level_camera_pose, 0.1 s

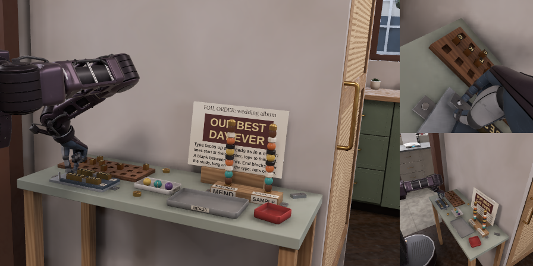R -377 436 1388, 3 100 -9, 39 7 92, 6, tips 13 26 104, 13 52 105, 6 37 59, -9 34 53, -18 34 47. Base. Camera 462, 1 21 98, 100 -5 0
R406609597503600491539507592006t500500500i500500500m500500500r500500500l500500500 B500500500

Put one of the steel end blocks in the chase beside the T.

R406609597505600495536503593000t501514496i502487496m500500497r500500498l500500498
